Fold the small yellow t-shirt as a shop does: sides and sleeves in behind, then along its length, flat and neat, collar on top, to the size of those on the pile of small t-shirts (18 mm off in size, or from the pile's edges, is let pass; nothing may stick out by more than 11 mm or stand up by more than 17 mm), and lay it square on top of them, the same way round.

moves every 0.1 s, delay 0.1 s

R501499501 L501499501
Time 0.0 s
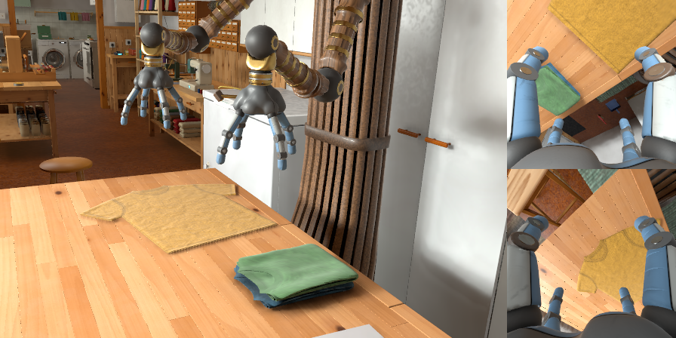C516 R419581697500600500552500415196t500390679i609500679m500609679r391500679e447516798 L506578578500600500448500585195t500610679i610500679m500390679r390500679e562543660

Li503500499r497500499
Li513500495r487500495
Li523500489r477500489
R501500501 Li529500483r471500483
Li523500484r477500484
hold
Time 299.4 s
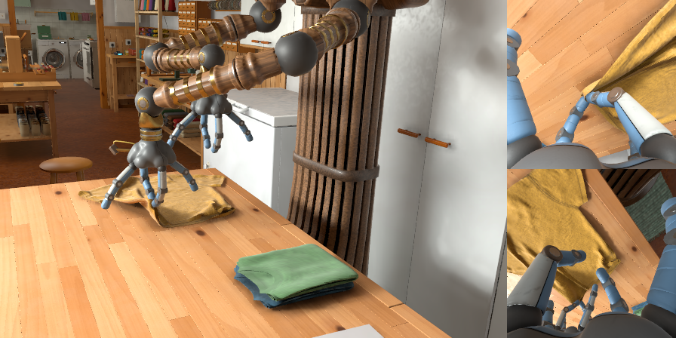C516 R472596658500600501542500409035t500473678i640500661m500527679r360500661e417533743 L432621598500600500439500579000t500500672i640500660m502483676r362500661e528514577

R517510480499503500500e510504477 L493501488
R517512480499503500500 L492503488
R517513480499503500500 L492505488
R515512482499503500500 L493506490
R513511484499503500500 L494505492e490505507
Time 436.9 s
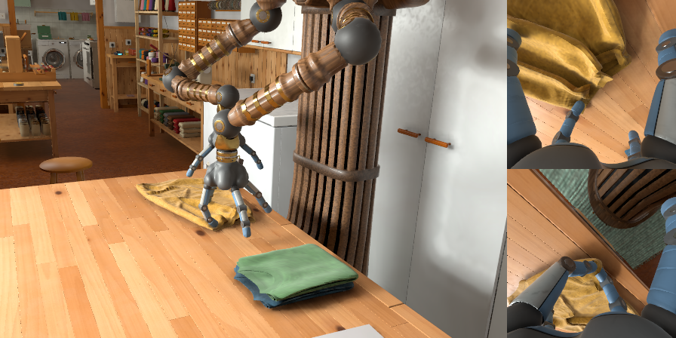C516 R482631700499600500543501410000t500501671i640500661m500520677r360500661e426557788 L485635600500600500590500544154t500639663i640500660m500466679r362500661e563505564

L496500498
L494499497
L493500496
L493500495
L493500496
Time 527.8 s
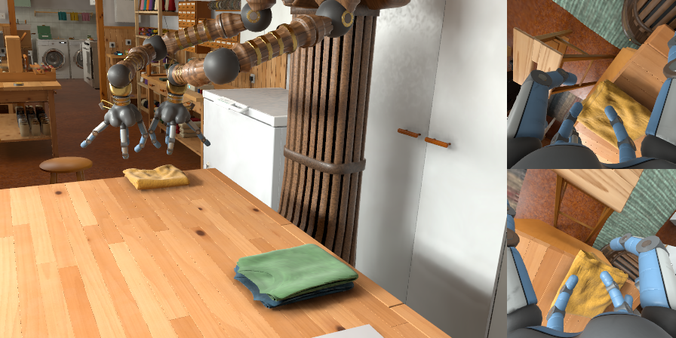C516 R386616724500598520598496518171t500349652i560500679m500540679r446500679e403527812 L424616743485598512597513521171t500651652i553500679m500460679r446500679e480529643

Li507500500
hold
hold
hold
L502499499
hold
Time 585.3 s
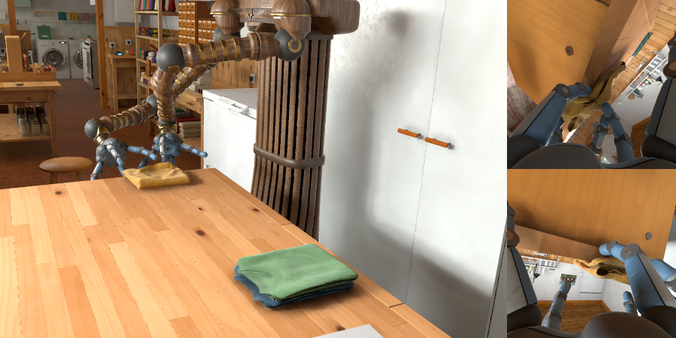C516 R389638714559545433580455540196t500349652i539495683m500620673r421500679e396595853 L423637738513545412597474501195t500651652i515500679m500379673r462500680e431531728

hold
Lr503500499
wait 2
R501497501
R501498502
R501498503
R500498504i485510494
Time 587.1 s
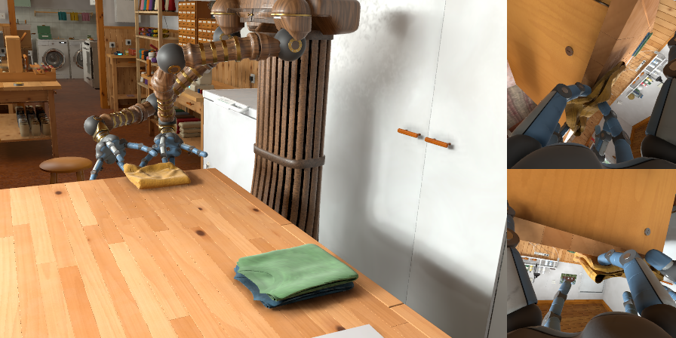C516 R388635715559545433580454539196t500349652i524507677m500620673r421500679e396594854 L423637738513545412597474501195t500651652i515500679m500379673r467500679e431531728

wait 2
R502498500501499501500 L502498499
R502497500 L502496498501500501500
R501496499502500501500 L502495498502500501500
R501496499503500501500 L502495498503500501500
R502496499503500502500 L503496497503500502500
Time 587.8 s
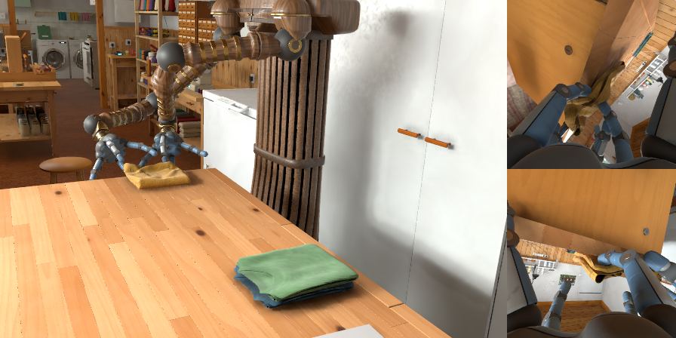C516 R388634715559548435580454539196t500349652i524507677m500620673r421500679e394593854 L424635737512548413597475500195t500651652i515500679m500379673r467500679e432529726

R502496498 L503496497e501494494
R503497498 L503497497e500494498
R503498497 L503497497
R503498497 L504498496
R503498496 L504498495
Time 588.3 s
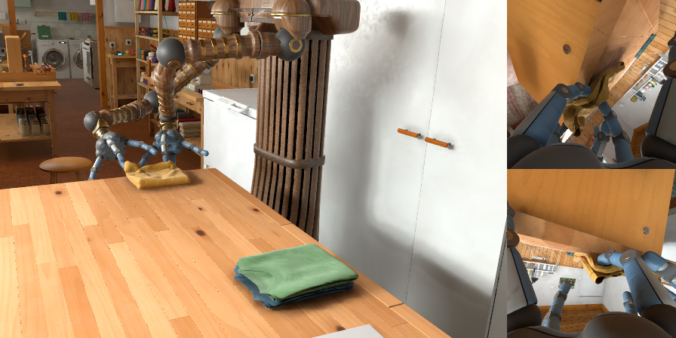C516 R389633714559550436580454538196t500349652i524507677m500620673r421500679e393592853 L425634735511549414597477499195t500651652i515500679m500379673r467500679e432526724

R503499496 L504498496
R503499497 L503499497
hold
R502499499t500499499
Rt500496497 L502499499
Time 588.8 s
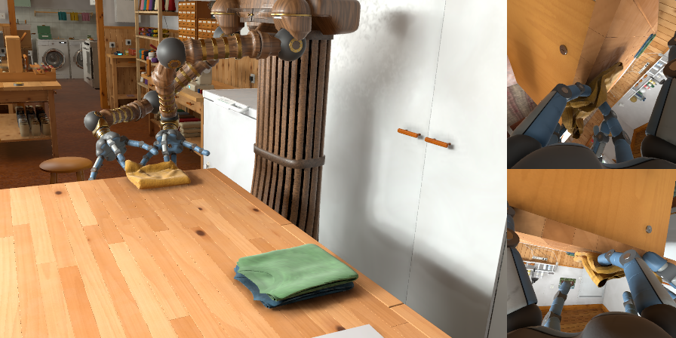C516 R390633712558550436580454538196t500349652i524507677m500620673r421500679e393592852 L426634734511549414597477499195t500651652i515500679m500379673r467500679e432526722

Rt500496496 L502499499501500500500
Rt500498498 L501500499
Rt500502502
Rt500505505
Rt500506505
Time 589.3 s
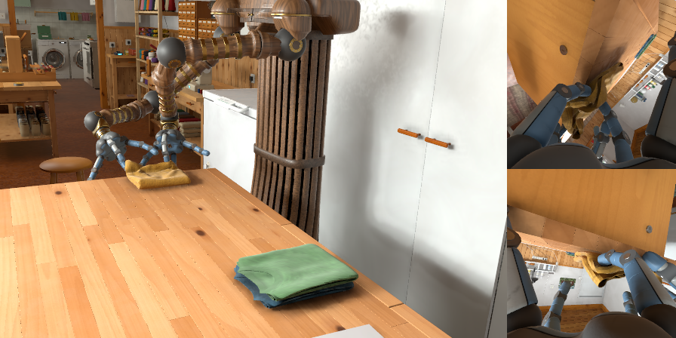C516 R390633712558550436580454538196t500348651i524507677m500620673r421500679e393592852 L426634734512550414597476499195t500651652i515500679m500379673r467500679e433526722

Rt500508506
Rt500510507i494497500r514500500
Rt500511507i494495500r510500501
Rt500512507i494494500r509500501
Rt500510505i496496501r508500502
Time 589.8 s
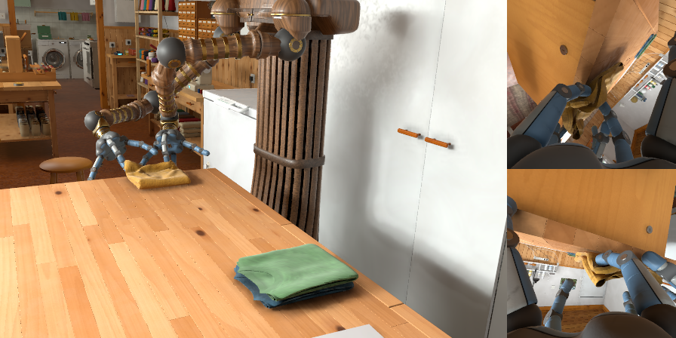C516 R389633713557550435581454536196t500359659i519502678m500620673r430500680e393592853 L425634734511550414597476499195t500651652i515500679m500379673r467500679e432526722

Ri498498501r509500501
Rt500504501r509500501
Rt500500499r510500500
Rt500496497r510500500
Rt500493496r510500500
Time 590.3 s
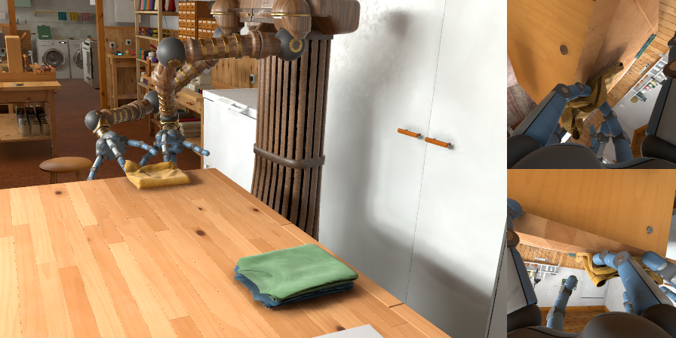C516 R389633713557550435581454536196t500359657i517500679m500620673r445500681e393592853 L426634734511550414597476499195t500651652i515500679m500379673r467500679e433526722

Rt500493496r510500499
Rt500498499r510500499
Rt500503503r510500499
Rt500504504r510500499
Rt500504504r510500499
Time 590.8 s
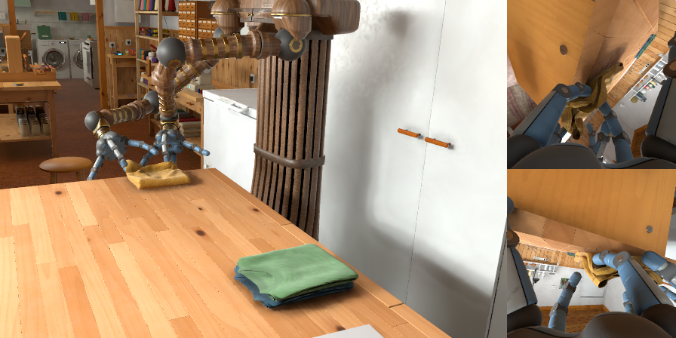C516 R389633712557550435581454537196t500356656i517500679m500620673r459500680e393592853 L426634734512550414597476499195t500651652i515500679m500379673r467500679e433526722

Rt500507505
Rt500509505
Rt500510505
Rt500506502
Rt500502500
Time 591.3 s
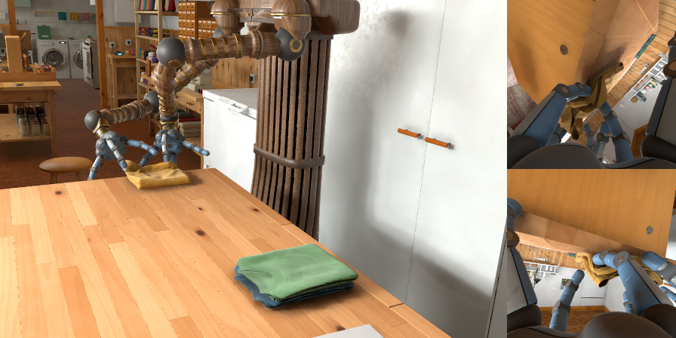C516 R389633713556550435582455535196t500362660i517500679m500620673r465500679e393592853 L425634734511550414597476499195t500651652i515500679m500379673r467500679e432526722

Rt500498498
Rt500495497
Rt500493496
Rt500496498
Rt500501501
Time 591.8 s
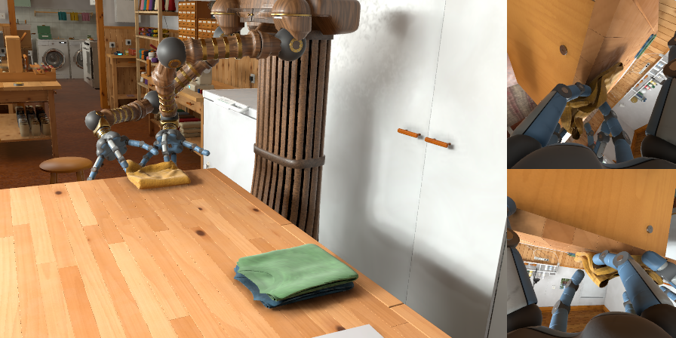C516 R390633712558550435581454537196t500354655i517500679m500620673r465500679e393592853 L426634734512550414597476499195t500651652i515500679m500379673r467500679e433526722

Rt500504504
R502500500500499500500t500504504
R503500500501499501500t500505504
R505500500502498501500t500507505e494493496
R506499501503498501500t500508504
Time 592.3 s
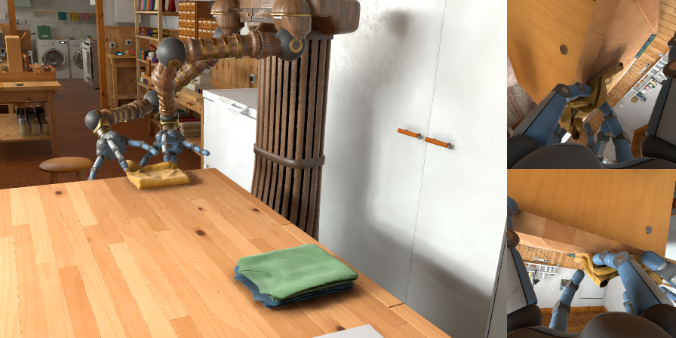C516 R390633713557553436582455535196t500360660i517500679m500620673r465500679e392591853 L426634734511550414597476499195t500651652i515500679m500379673r467500679e433526722

R506499501503498501500t500507503
R506499501503498501500t500500499
R506500501503498501500t500497497
R505500500502499501500t500493495
Rt500493495
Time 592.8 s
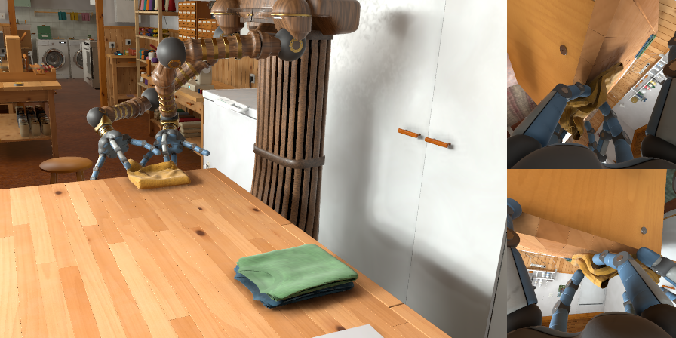C516 R392633713556557440582454534196t500359657i517500679m500620673r465500679e390589853 L426634734512550414597476499195t500651652i515500679m500379673r467500679e433526722

Rt500498499
Rt500501502
Rt500503503
hold
hold
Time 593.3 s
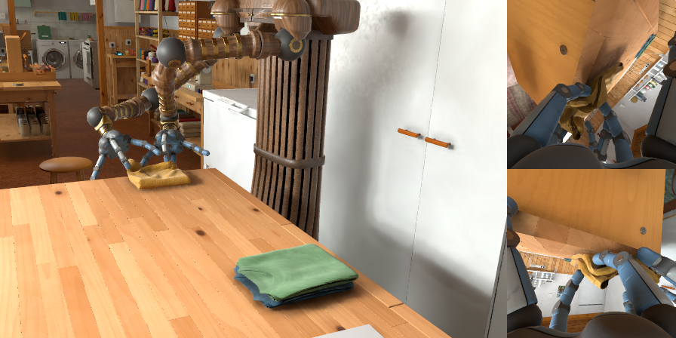C516 R392633713556557440582454534196t500358658i517500679m500620673r465500679e390589853 L426634734511550414597476499195t500651652i515500679m500379673r467500679e433526722

Lr506500500
hold
Lr506500500
Lr506500500
Lr506500500
Lr506500500
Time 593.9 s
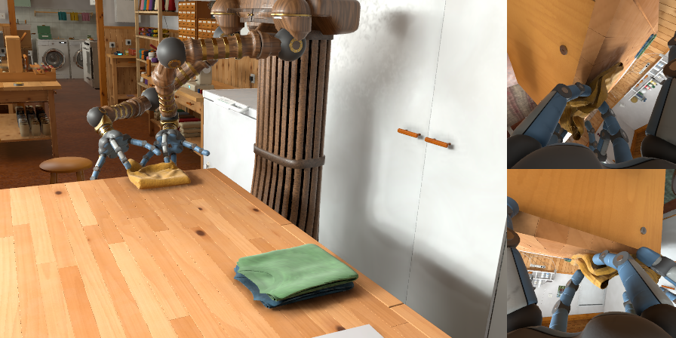C516 R392633714556557440582454534196t500358658i517500679m500620673r465500679e390589853 L426634734511550414597476499195t500651652i515500679m500379673r477500679e433526722

Lr506500500
Lr506500500
Lr506500500
hold
hold
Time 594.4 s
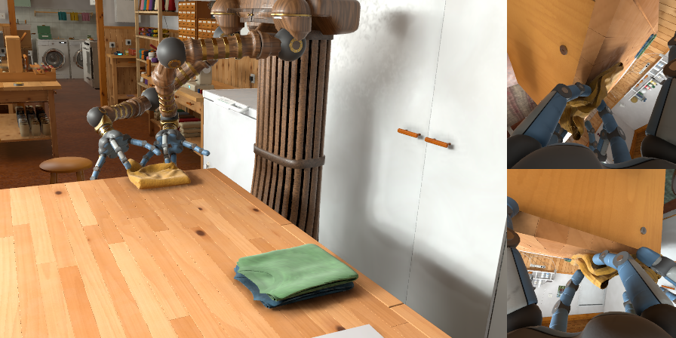C516 R392633714556557440582454534196t500358658i517500679m500620673r465500679e390589853 L426634734511550414597476499195t500651652i515500679m500379673r483500680e433526722

hold
Rr506500501
hold
Rr506500501
Rr506500500
Rr506500500
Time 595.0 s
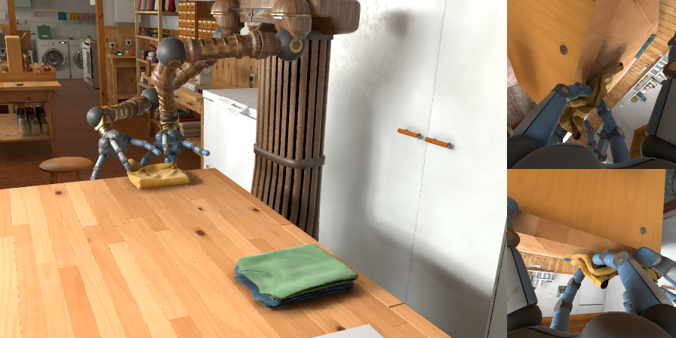C516 R392633714556557440582454534196t500358658i517500679m500620673r473500680e390589853 L426634734511550414597476499195t500651652i515500679m500379673r484500679e433526722

Rr506500500
Rr507500499
Rr507500498
hold
hold
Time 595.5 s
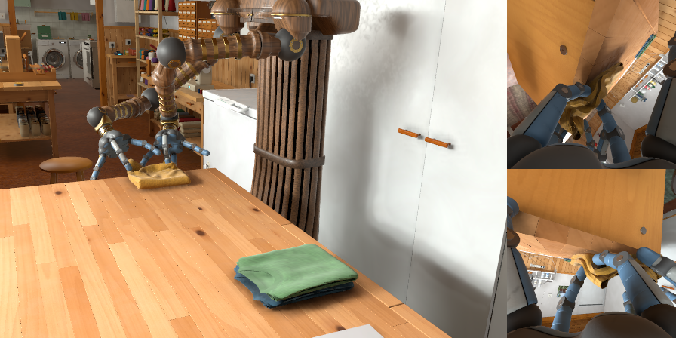C516 R392633714556557440582454534196t500358658i517500679m500620673r481500679e390589853 L426634734511550414597476499195t500651652i515500679m500379673r484500679e433526722

hold
Rr501500500
hold
hold
Ri488500494r512500494
Ri487500493r513500493
Ri487500493r513500493
Ri487500492r513500492
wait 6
Li487500493r513500493
hold
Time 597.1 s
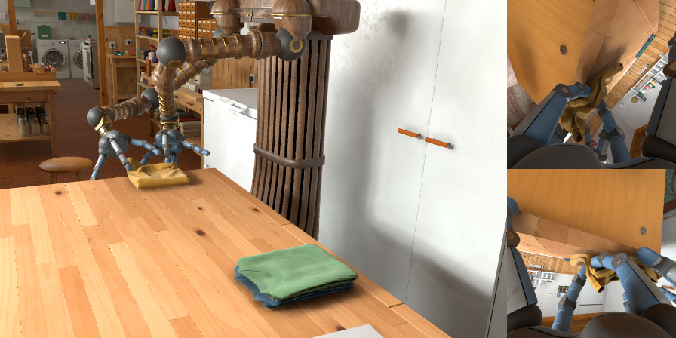C516 R392633714556557440582454534196t500358658i512500676m500620673r488500676e390589853 L426634734511550414597476499195t500651652i514500679m500379673r485500679e433526722

Li487500492r513500492
Li487500492r513500492
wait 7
R501499501501500501500 L502498500
R501497502 L502497500501500501500
R500495502502500501500 L502495500503500502500
R499493502503500501500 L502492500505500503500
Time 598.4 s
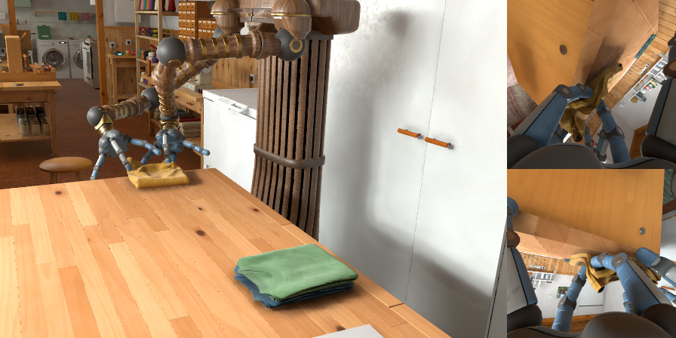C516 R391632714556558440583455533196t500358658i512500676m500620673r488500676e390588854 L426633734511551415597477499195t500651652i511500677m500379673r488500678e433524720

R499490502504500502500 L502489499507500503500
R500488502505500503500 L503486498508500504500
R500485501506499503500e495492497 L503483498509500505500e509477477
R500483500506499503500e485479492 L503482497510499504500e511475475
R502481498507500503500 L504480496510499504500
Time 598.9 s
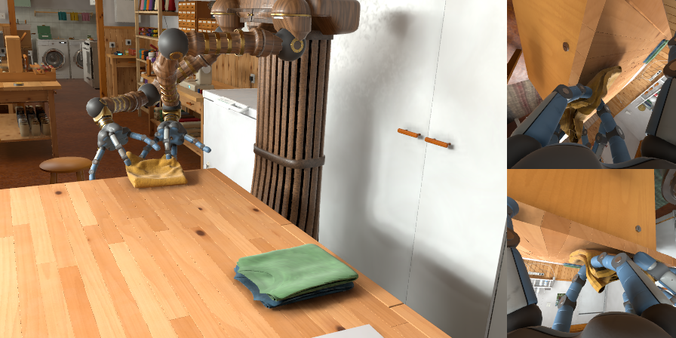C516 R390627715553565446584455530196t500358658i512500676m500620673r488500676e384581853 L426626734506563423599485496195t500651652i511500677m500379673r488500677e437513709

R502479496509500504500 L504479494510500505500
R505479492510500505500 L505479492509500505500
R506477489510500505500 L506478489509500504500
R508477488509499505500 L507478488510500504500r513500492e526474466
R508478487509499505500 L508479487510499505500i487500492e529474466
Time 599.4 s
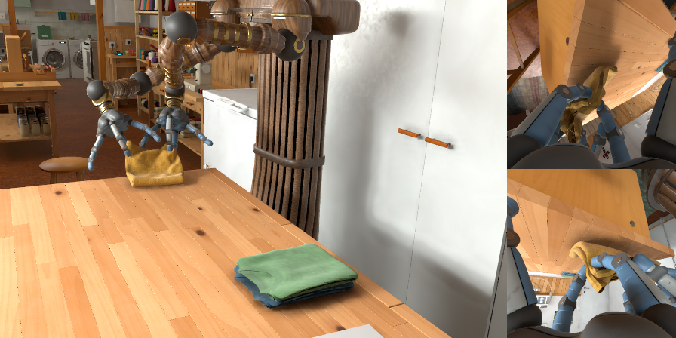C516 R392614711547578459588459522196t500358658i512500676m500620673r488500676e376565843 L428614729500578438600495494195t500651652i512500677m500379673r488500677e449499691

R508479487509500505500 L508480487509499505500e530476468
R509480486509500504500 L508480486509500504500i487500492
R509480485510500504500 L508480484509500504500
R510481483510500505500e499467463 L510481483509500504500
R510481482509500505500 L511482482509500505500i487500492e548491462
